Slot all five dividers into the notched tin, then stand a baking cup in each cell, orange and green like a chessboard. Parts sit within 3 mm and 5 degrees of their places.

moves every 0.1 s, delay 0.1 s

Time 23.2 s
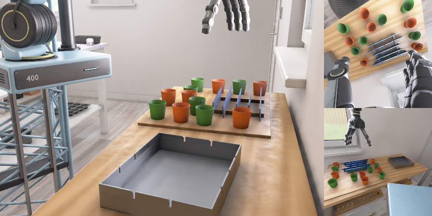C517 R549516533500600500569500572152t500408676i530590678m500590678r470590678e445400512

hold
R500502501500502500500t500503500i500497500m500497500r500497500
R501506502500505500500t500507500i500493500m500493500r500493500
R502509502500507499500t500510500i500490500m500490500r500490500
R502511502501509499500t500510499i500490499m500490499r500490499
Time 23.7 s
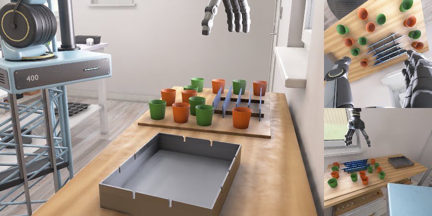C517 R549518533500600500572500569149t500413677i530585679m500585679r470585679e445401512

R502511503501510499500t500509499i500490499m500490499r500490499
R502512503501510500500t500508500i500490500m500490500r500490500
R503512503500510499500t500507500i500490500m500490500r500490500
R502512503500509499500t500507500i500489500m500489500r500489500
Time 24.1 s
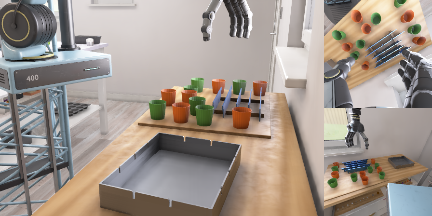C517 R550523534501600501581499559125t500423676i530572678m500572678r470572678e448402513

R502511503501509499500t500507500i500488500m500488500r500488500
R502511503501510499500t500507499i500488500m500488500r500488500
R503512503500510499500t500508499i500489500m500489500r500489500
R502512504500509499500t500509499i500489500m500489500r500489500
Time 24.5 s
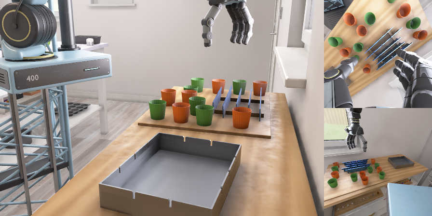C517 R551528536502600501588497547103t500431676i530558678m500558678r470558678e450403514

R502512504500509499500t500509500i500489500m500489500r500489500
R502511502501510499500t500510500i500488500m500488500r500488500
R502511502501510499500t500511500i500488500m500488500r500488500
R502511503500510499500t500511500i500488500m500488500r500488500
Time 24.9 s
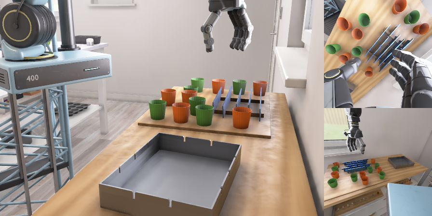C517 R552532537503600502594496534079t500441676i530544678m500544678r470544678e452404515

R502512504500509499500t500510500i500488500m500488500r500488500
R502511504500509499500t500511500i500488500m500488500r500488500
R502512502500510499500t500511500i500488500m500488500r500488500
R502512502500510499500t500512500i500488500m500488500r500488500
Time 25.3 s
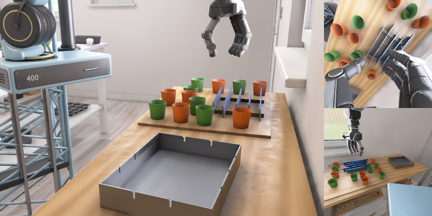C517 R553537538505600501598495522053t500453676i530530678m500530678r470530678e454405517

R502512503500510499500t500512500i500488500m500488500r500488500
R502511503500509499500t500512500i500494500m500494500r500494500
R502511503500509499500t500512500i500495500m500495500r500495500
R502512503500509499500t500512500i500496500m500496500r500496500
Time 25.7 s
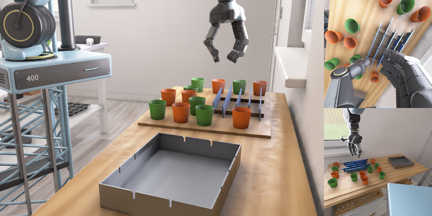C517 R554542540506600500600494508029t500467676i530519678m500519678r470519678e457406519

R502512503500510499500t500512500
R502512503500510499500t500505500i500499500m500499500r500499500
R502511502500510499500t500507497i500495498m500495498r500495498
R501512502500510499500t500501500i500499500m500499500r500499500
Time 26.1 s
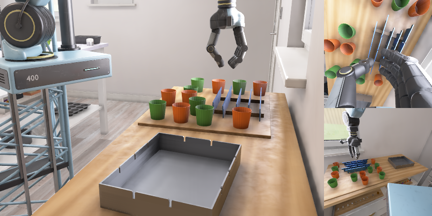C517 R555547541507600499600493494014t500478676i530515678m500515678r470515678e459408521

R502512502500509498500t500504500
R502512503500509499500t500502501i500502501m500502501r500502501
R501511502500510499500t500503500
R501512502500510499500t500506498i500496499m500496499r500496499
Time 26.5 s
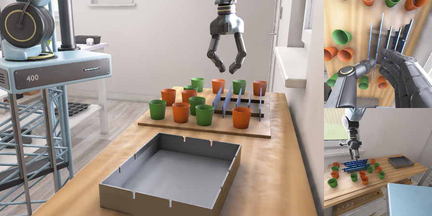C517 R556552542508600498598492481010t500481675i530514678m500514678r470514678e462410524

R501512502500507499500t500500501i500501500m500501500r500501500
R501514502t500500501i500501500m500501500r500501500
R501514501t500499501
R500512500
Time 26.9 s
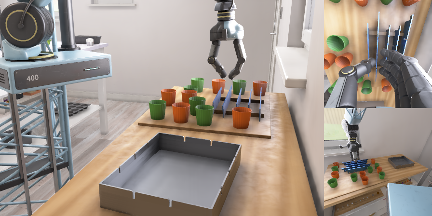C517 R557557543509600498596491473009t500482676i530515678m500515678r470515678e465412526

R500506500
R500502500
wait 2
R501509501
R501518502500501500500
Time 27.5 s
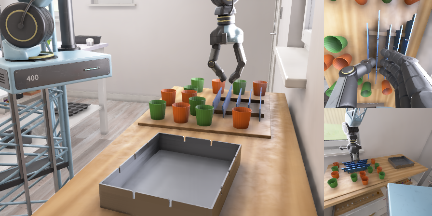C517 R557560543509600498596491473009t500482676i530515678m500515678r470515678e466413527

R502527504
R502529504
R501525503
R501520501
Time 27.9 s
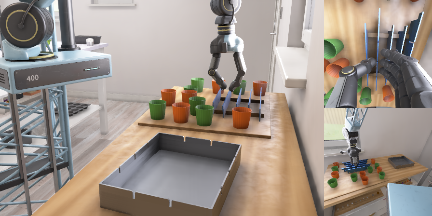C517 R557569544508600498596491472009t500482676i530515678m500515678r470515678e472417528

R500516500
R500514499
R500508500
hold
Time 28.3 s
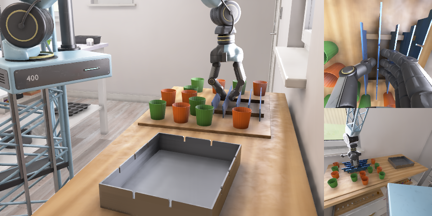C517 R558576544509600498596491472009t500482676i530515678m500515678r470515678e476421529

R498502500t500498501
Rt500501501i500497500m500497500r500497500
Rt500503501i500495500m500495500r500495500
Rt500503501m500495500r500495500
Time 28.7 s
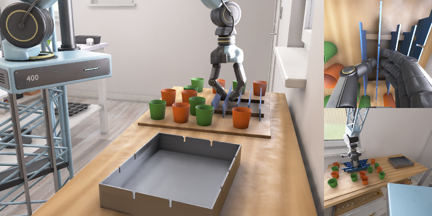C517 R558577544508600498596491472006t500485675i530515678m500515678r470515678e477421529

Rt500503501i500495500m500495500r500495500
Rt500499500i500499500m500499500r500499500
Rt500510495i500495497m500495497r500494497
Rt500521489i500489495m500489495r500489495
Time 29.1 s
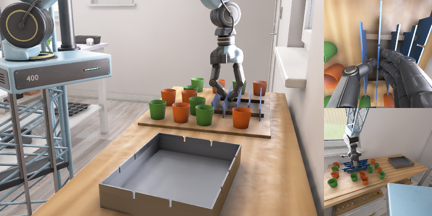C517 R558577544509600498596491472000t500488676i530511679m500511679r470511679e476421529

Rt500528484i500485493m500485493r500485493
hold
Rm500485493r500484493
hold
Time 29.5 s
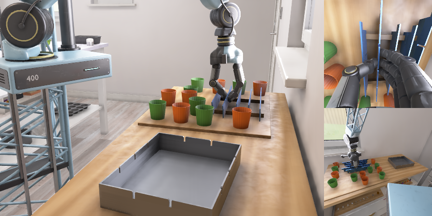C517 R558577544509600498596491472000t500490675i530510677m500510678r470510678e477421529

hold
R500491500
R500481500
R499467500
R498460497
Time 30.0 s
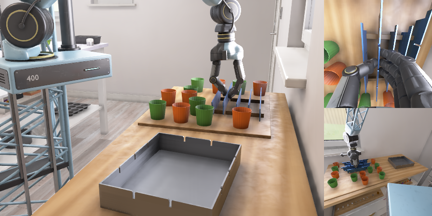C517 R558574544509600498596491472000t500490675i530510677m500510678r470510678e475420529

R495460484
R490467469
R486480455500501500500
R484492449
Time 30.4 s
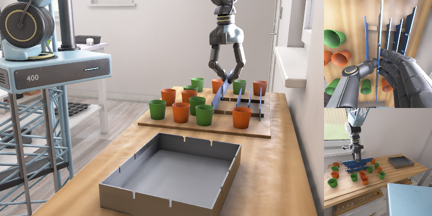C517 R555558536509600498596491472000t500490675i530510677m500510677r470510678e465412525

R483500446500502501500
R483501445
R483501446499502500500
R483501446
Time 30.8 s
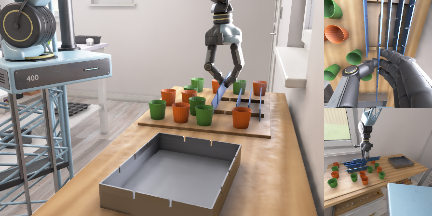C517 R549558514509600498595491470000t500490675i530510677m500510677r470510678e460408515

R483501446
R482502446500501501500
R482502446500502501500
R483501447
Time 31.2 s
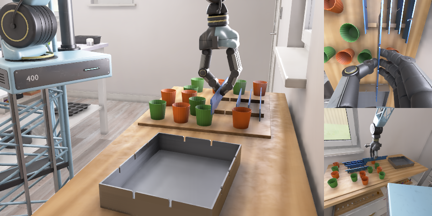C517 R542558492509600497594491468000t500490675i530510677m500510677r470510678e456407506

R483501446499501500500
R483501446499501500500
R483501446
R483501447500502500500
